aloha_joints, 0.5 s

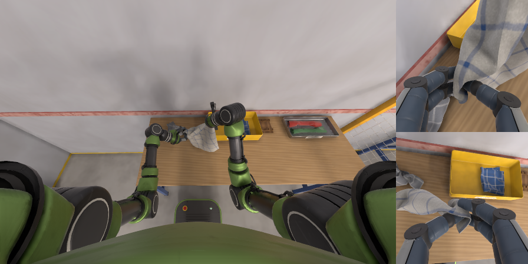R joints -15 9 130 25 -107 98, 531 -93 391, 53 -15 -83, 11 -96 24, 0, tips 0 -2 141, 12 3 144, -12 4 144. L joints 2 2 97 49 -98 11, 567 81 225, 64 -53 -56, -76 -53 -37, 0, tips 0 4 141, 12 -7 144, -12 -7 143. Torso joints 837. Base. Head 0 58. Camera 103 0 978, 53 0 -85, 0 -100 0
[0.042, 0.042, 1.700, 0.856, -1.717, 0.194, 0.00, 0.000, 0.004, 0.141, 0.012, -0.007, 0.144, -0.012, -0.007, 0.143, -0.267, 0.153, 2.265, 0.430, -1.866, 1.714, 0.00, 0.000, -0.002, 0.141, 0.012, 0.003, 0.144, -0.012, 0.004, 0.144, 0.837, 0.000, 0.000, 0.000, -0.001, 1.014]

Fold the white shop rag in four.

[0.007, 0.000, 1.869, 0.671, -1.705, 0.279, 0.00, 0.000, -0.016, 0.129, 0.012, 0.010, 0.136, -0.012, 0.009, 0.136, -0.267, 0.113, 2.243, 0.349, -1.900, 1.346, 0.00, 0.000, 0.016, 0.129, 0.012, -0.013, 0.135, -0.012, -0.013, 0.135, 0.837, 0.000, 0.000, 0.000, -0.001, 1.013]
